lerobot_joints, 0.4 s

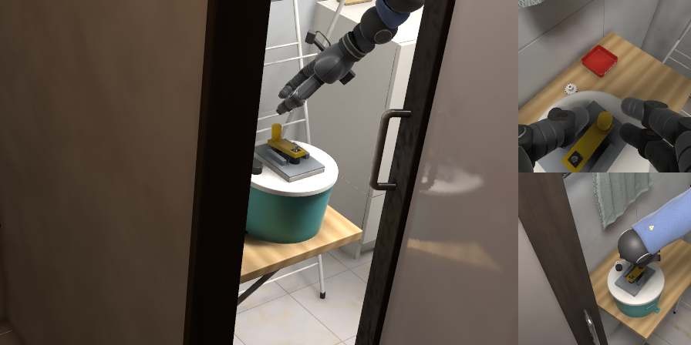R joints 128 33 -132 121 -79 -15 -57, 777 -325 287, 46 -41 -78, -67 -74 -1, 33, tips 0 -28 176, 15 27 178, -15 27 178. Torso joints 636. Base. Camera 1647 1129 1083, -42 -75 -50, -89 44 10
{"j1.pos": 128.3, "j2.pos": 32.8, "j3.pos": -132.0, "j4.pos": 120.6, "j5.pos": -78.6, "j6.pos": -15.1, "j7.pos": -57.1, "grip.pos": 21, "thumb_x.pos": 0.0, "thumb_y.pos": -28.4, "thumb_z.pos": 176.4, "index_x.pos": 15.2, "index_y.pos": 26.9, "index_z.pos": 178.3, "middle_x.pos": -15.2, "middle_y.pos": 26.8, "middle_z.pos": 177.8, "t1.pos": 636.4, "forward.pos": 0.0, "left.pos": 0.0, "turn_left.pos": 0.0}

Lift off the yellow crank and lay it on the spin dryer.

{"j1.pos": 125.5, "j2.pos": 33.0, "j3.pos": -132.9, "j4.pos": 119.5, "j5.pos": -77.7, "j6.pos": -17.6, "j7.pos": -57.0, "grip.pos": 24, "thumb_x.pos": 0.0, "thumb_y.pos": -30.3, "thumb_z.pos": 176.4, "index_x.pos": 15.2, "index_y.pos": 28.9, "index_z.pos": 178.3, "middle_x.pos": -15.2, "middle_y.pos": 28.8, "middle_z.pos": 177.8, "t1.pos": 636.4, "forward.pos": 0.0, "left.pos": 0.1, "turn_left.pos": 0.0}
